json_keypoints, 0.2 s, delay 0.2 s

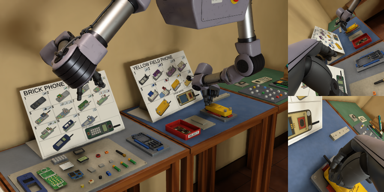R 307 -394 56, 0 1 -100, 32 -95 -1, 6, tips 15 35 124, 21 57 125, 5 54 124, -12 43 55, -28 40 51. L 319 282 289, 0 -17 -99, -18 97 -17, 96, tips 15 12 123, 26 -105 124, 5 -106 125, -16 -106 122, -40 -102 103. Base. Camera -832 924 767, 73 -58 -36, -63 -78 -3
{"right": {"points": [306.9, -394.9, 176.3, 303.2, -381.6, 56.4, 311.4, -405.8, 56.2], "thumb": [14.5, 34.8, 124.0], "index": [21.3, 56.8, 124.9], "middle": [5.0, 53.8, 124.5], "ring": [-11.8, 42.6, 55.4], "little": [-27.7, 40.1, 50.7]}, "left": {"points": [319.6, 302.2, 407.0, 309.0, 337.9, 279.0, 329.5, 225.4, 298.5], "thumb": [15.0, 12.0, 123.1], "index": [25.9, -105.5, 124.4], "middle": [5.0, -106.2, 125.3], "ring": [-16.1, -106.3, 121.7], "little": [-39.7, -102.0, 103.2]}, "base": [0.0, 0.0, 0.000]}

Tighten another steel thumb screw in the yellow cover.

{"right": {"points": [307.9, -394.5, 176.5, 312.9, -386.7, 56.5, 302.0, -403.5, 56.6], "thumb": [16.4, 44.9, 121.0], "index": [20.3, 50.3, 122.6], "middle": [5.0, 50.8, 122.6], "ring": [-11.5, 41.8, 56.0], "little": [-27.5, 40.2, 50.7]}, "left": {"points": [320.0, 301.5, 406.9, 309.4, 337.0, 278.9, 329.9, 224.5, 298.5]}, "base": [0.0, -0.1, 0.000]}
